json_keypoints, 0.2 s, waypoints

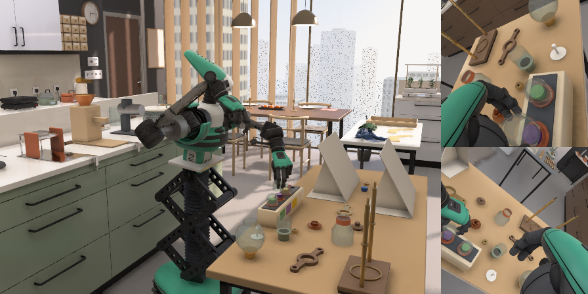R 364 -378 1176, -1 0 -100, 100 -1 -1, 64, tips 15 7 124, 24 86 126, 7 86 125, -10 41 66, -22 39 59. L 499 -235 928, 1 2 -100, -59 81 1, 40, tips 15 -19 124, 24 -73 125, 6 -74 125, -10 -43 56, -22 -41 51. Base. Camera 1040 -1907 1470, -43 88 -21, 90 44 0
{"right": {"points": [365.1, -378.0, 1296.4, 322.2, -377.5, 1176.8, 406.0, -378.4, 1176.0], "thumb": [15.0, 7.4, 124.3], "index": [23.9, 86.0, 125.6], "middle": [6.6, 86.4, 125.3], "ring": [-10.2, 40.6, 65.8], "little": [-21.6, 38.8, 59.5]}, "left": {"points": [497.9, -237.0, 1048.3, 481.3, -210.4, 928.7, 516.3, -258.7, 928.0], "thumb": [15.0, -18.7, 124.3], "index": [23.6, -73.0, 125.4], "middle": [5.8, -73.7, 125.2], "ring": [-10.1, -42.6, 56.1], "little": [-21.6, -41.4, 51.1]}, "base": [0.0, 0.0, 0.000]}

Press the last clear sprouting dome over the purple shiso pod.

{"right": {"points": [364.9, -377.1, 1296.7, 322.0, -376.6, 1177.1, 405.7, -377.4, 1176.3], "thumb": [15.0, 7.1, 124.3], "index": [23.9, 86.8, 125.6], "middle": [6.6, 86.3, 125.3], "ring": [-10.3, 40.7, 65.8], "little": [-21.1, 39.3, 59.1]}, "left": {"points": [499.1, -234.2, 1046.1, 486.9, -214.9, 926.2, 513.4, -251.3, 926.1], "thumb": [19.2, -60.3, 108.3], "index": [21.1, -50.3, 118.6], "middle": [5.4, -51.0, 116.9], "ring": [-10.2, -42.9, 55.7], "little": [-20.8, -40.5, 51.9]}, "base": [0.0, 0.2, 0.000]}
